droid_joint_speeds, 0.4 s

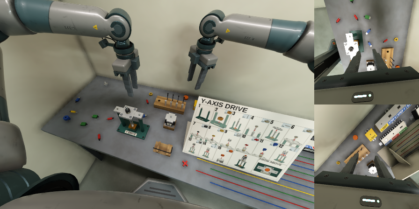R joints 100 27 -93 94 -81 90 -53, 625 -103 1007, 0 1 -100, -87 -50 0, 61. L joints 114 41 -105 119 -74 82 -21, 510 183 1024, -1 0 -100, 100 -9 -1, 45. Torso joints 677. Base. Head 9 50. Camera 132 11 1397, 63 10 -77, 15 -99 0

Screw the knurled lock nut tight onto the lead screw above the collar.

[0.01, 0.01, 0.00, 0.02, -0.01, 0.01, 0.01, 0.53, -0.33, -0.29, -0.10, -0.71, -0.18, -0.15, -0.14, 0.65, -0.001, 0.000, 0.000, 0.000, 0.00, 0.00]
